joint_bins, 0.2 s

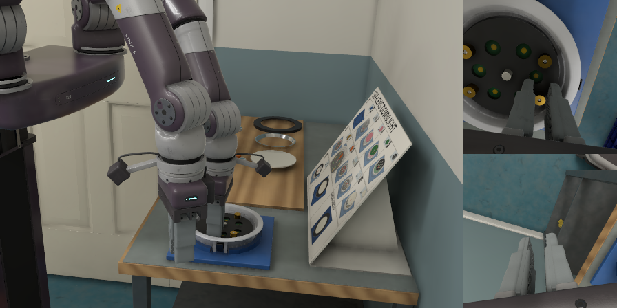R joints 18 38 32 78 0 31 -55, 474 -321 138, 1 0 -100, -60 80 0, 17. L joints -35 64 19 63 0 34 -138, 455 -90 51, -1 1 -100, 11 -99 -1, 17. Torso joints 807. Base. Camera 718 -951 553, -25 90 -36, 96 28 4

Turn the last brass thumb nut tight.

128 128 128 128 128 128 128 46 129 125 131 131 129 125 215 46 128 128 128 128
